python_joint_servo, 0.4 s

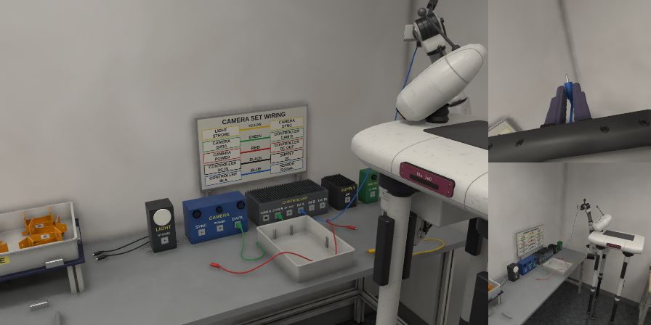R joints 73 112 -18 85 42 -103 25, 602 -348 744, 76 -63 -17, -64 -77 0, 11. Torso joints 598. Base. Camera -593 829 838, 87 -37 -32, -40 -92 -3
arm.servo_j([1.269, 1.957, -0.317, 1.481, 0.741, -1.790, 0.429])
arm.gripper.move(0.011)
torso.move(0.598)
base.move(0.000, 0.000, 0.000)

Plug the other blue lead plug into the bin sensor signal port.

arm.servo_j([1.269, 1.946, -0.314, 1.498, 0.746, -1.801, 0.433])
arm.gripper.move(0.000)
